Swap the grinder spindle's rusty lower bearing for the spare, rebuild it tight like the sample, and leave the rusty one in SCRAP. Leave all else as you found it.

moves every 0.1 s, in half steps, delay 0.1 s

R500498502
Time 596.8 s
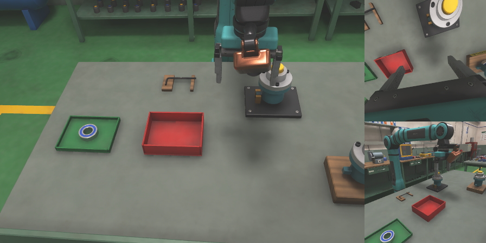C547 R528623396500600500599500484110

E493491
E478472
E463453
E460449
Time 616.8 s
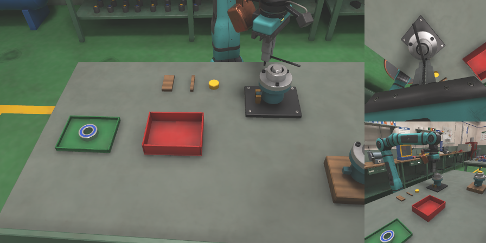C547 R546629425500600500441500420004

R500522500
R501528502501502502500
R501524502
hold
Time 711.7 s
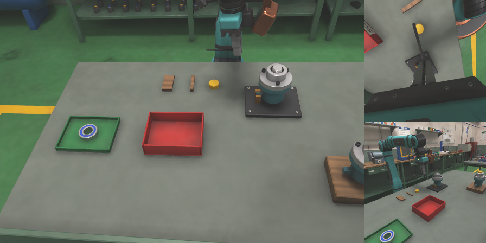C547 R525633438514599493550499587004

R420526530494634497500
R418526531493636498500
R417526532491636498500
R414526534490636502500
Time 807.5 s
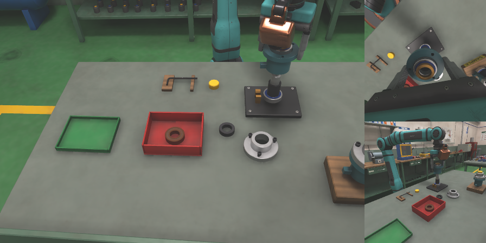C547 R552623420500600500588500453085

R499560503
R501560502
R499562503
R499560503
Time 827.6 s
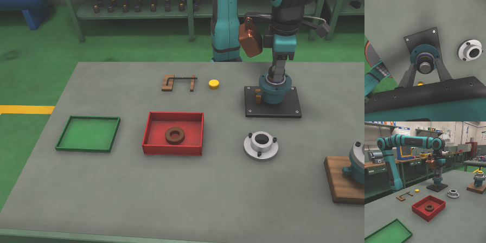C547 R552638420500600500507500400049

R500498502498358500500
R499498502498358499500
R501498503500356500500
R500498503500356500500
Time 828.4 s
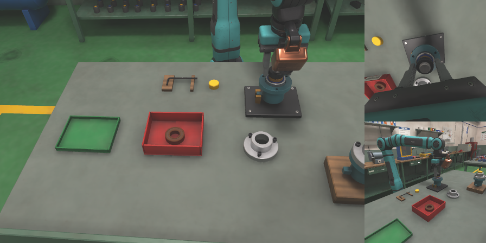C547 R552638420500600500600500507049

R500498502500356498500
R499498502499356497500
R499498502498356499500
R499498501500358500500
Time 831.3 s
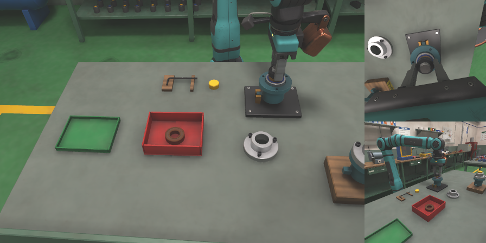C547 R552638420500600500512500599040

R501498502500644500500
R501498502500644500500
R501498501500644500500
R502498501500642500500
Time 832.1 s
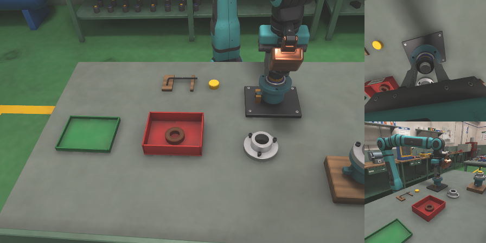C547 R552638420500600500595500468040

R501498502500644500500
R501498502500644500500
R502498501500644500500
R500498500498642499500
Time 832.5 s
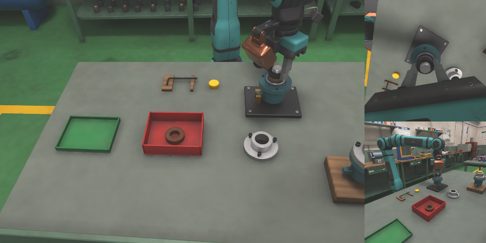C547 R552638420500600500548500413040

R499498502498642499500
R500498502500642500500
R500498502500644500500
R501498502500644500500
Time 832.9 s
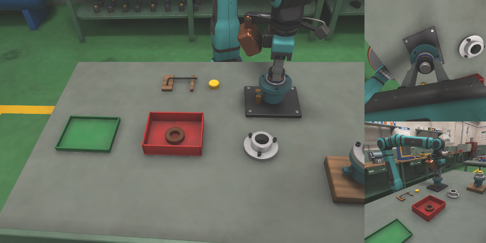C547 R552638420500600500458500409040

R501498502500636500510
R501498501500596500509
R499498502500552500500
R499498502
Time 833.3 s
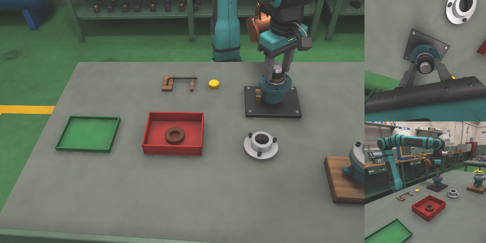C547 R552638420500600500411500455049

R499498502500496500500
R499498502500454500500
R499498502500408500500
R499498502500376500500
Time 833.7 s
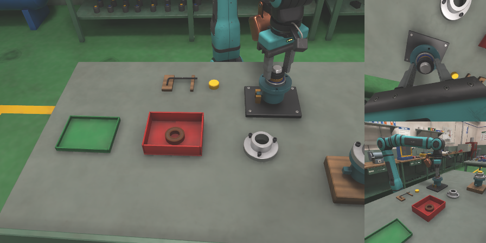C547 R552638420500600500410500455049

R500498503500362500500
R500498503500358500500
R501498502497356499500
R501498502497356499500
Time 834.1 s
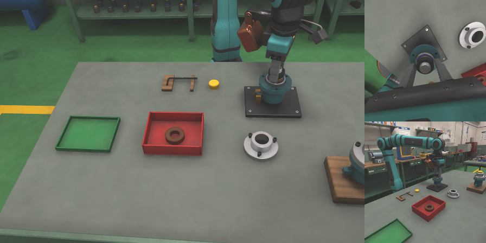C547 R552638420500600501465501406049

R500498502498356500500
R500498502500358500500
R499498502500358500500
R499498502500358500500
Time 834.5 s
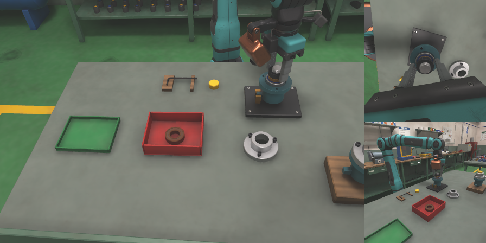C547 R552638420500600500547500412049

R500498503500356500500
R500498503500356500500
R499498503500356500500
R499498502500358498500
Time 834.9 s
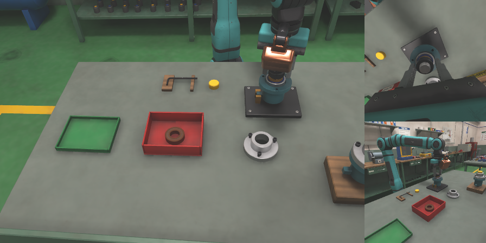C547 R552638420500600501597500476049

R500496502500358498500
R500498502500358500500
R499498502500356500500
R499498502500356500500
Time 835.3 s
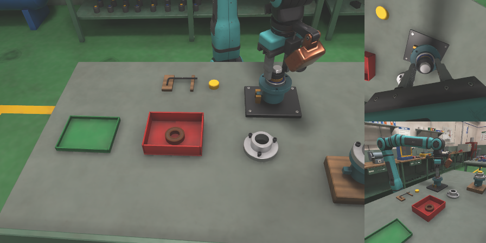C547 R552638420500600500583500556049

R499498501499356499500
R499498503499358498500
R501498502500358500500
R500498502500358500500
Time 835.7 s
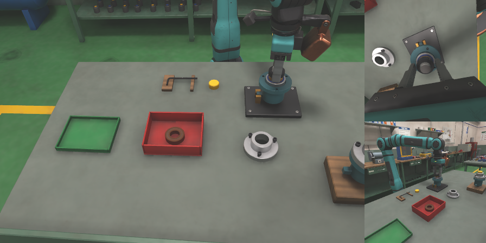C547 R552638420500600500514500599049

R500498502500356500500
R499498502500356500500
R499498502500358500500
R502498501502358501500
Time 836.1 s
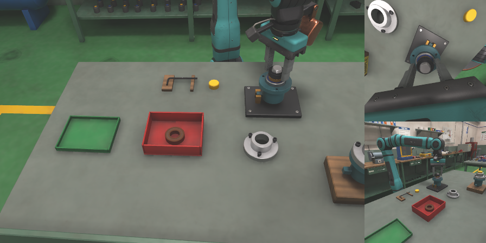C547 R552638420500600500436501576049

R501498502501366502481
R501498502500402500500
hold
hold
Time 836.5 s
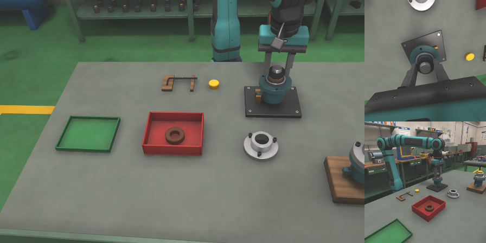C547 R552638420500600500400500507040

R500498502500496500500
hold
hold
R500498502500546500500
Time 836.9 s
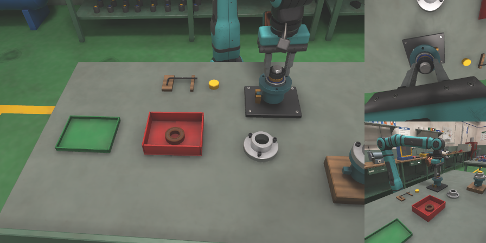C547 R552638420500600500400500502040

R500498502500594500500
R500498502500630500500
R500498502500640500500
R501498502500642500500
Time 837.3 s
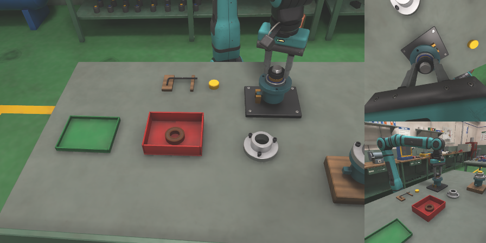C547 R552638420500600500414500552040

R501498502500642500500
R500498503500642500500
R501498503500642500500
R499498502500644500500
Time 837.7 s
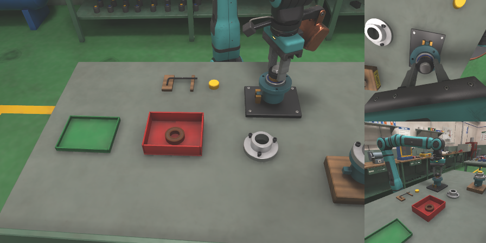C547 R552638420500600500491500600040

R500498502500644500500
R500498502500644500500
R501498502500644500500
R501498502500644500500
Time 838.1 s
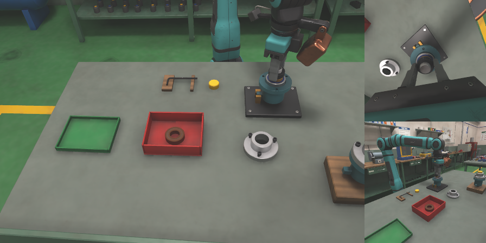C547 R552639420500600500560500580040

R501498501500642500500
R500498503500642500500
R501498503500642500500
R500498502500644500500
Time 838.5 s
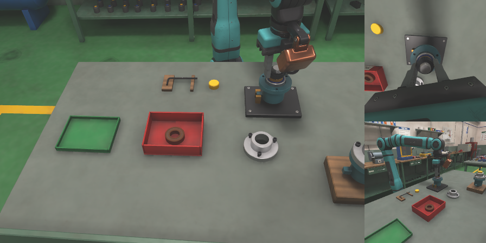C547 R552639420500600500600500509040

R500498502500644500500
R500498502500644500500
R501498502500642500500
R501498502500642500500
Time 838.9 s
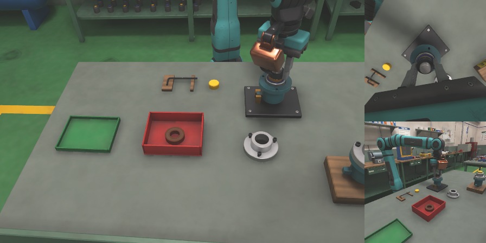C547 R552639420500600500566500425040

R502498501500644500500
R501498503500644500500
R499498502500644500500
R500498502500642500500
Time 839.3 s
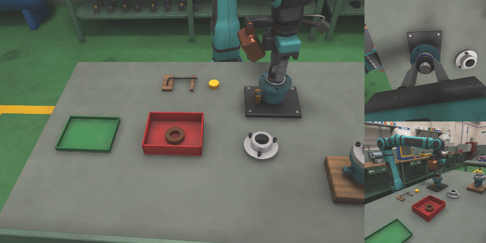C547 R552639420500600500498500400040

R500498502500642500500
R501498502500644500500
R501498502500636500510
R501498501500598500509
